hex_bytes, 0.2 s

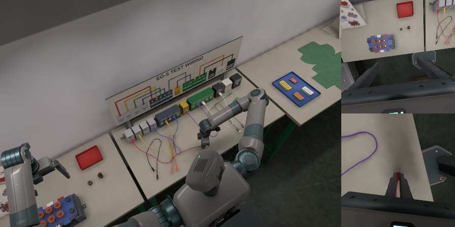R 168 1482 758, 0 100 0, 6 0 -100, 10. L -543 970 330, 0 100 0, 85 0 53, 128. Base. Camera 1513, -3 82 57, 100 4 0

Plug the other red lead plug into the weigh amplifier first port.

7DA7EA6B48017F9BEDFF37FC7FF7FF800800800000800800800
